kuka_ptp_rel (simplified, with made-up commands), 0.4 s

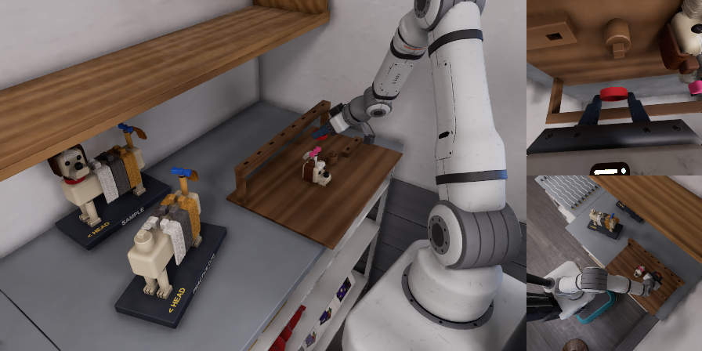R joints 39 33 116 100 33 44, 592 -282 100, 74 9 -67, -11 99 0, 45. Torso joints 484. Base. Camera -21 564 699, 58 -56 -60, -71 -71 -2

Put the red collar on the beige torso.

PTP_REL {A1 -4.97, A2 -9.26, A3 6.95, A4 -6.53, A5 1.89, A6 3.84}
GRIP(35.1)
